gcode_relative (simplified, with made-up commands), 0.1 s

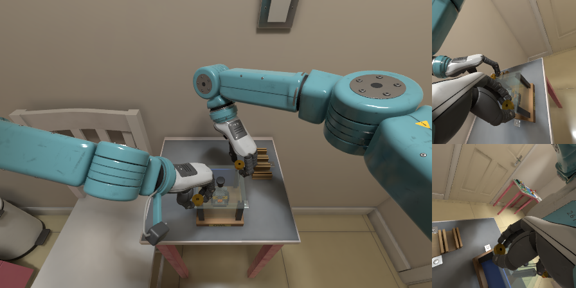R 472 -63 135, 0 0 -100, -85 -53 0, 26, tips 15 26 124, 24 67 125, 6 67 125. L 368 41 142, 0 0 -100, -65 76 0, 19, tips 15 -28 124, 25 -61 126, 6 -63 125. Base. Head 0 48. Camera 164 0 556, 67 0 -74, 0 -100 0

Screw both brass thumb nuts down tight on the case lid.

T1 G91 G1 X0.0 Y0.0 Z0.0 A0.0 B0.0 C0.0 S19.0
T1 M100 (thumb) 0.0 -1.2 0.1
T1 M100 (middle) 0.0 -2.3 0.1
T2 G91 G1 X0.1 Y-0.5 Z-1.6 A0.0 B0.0 C0.0 S4.3
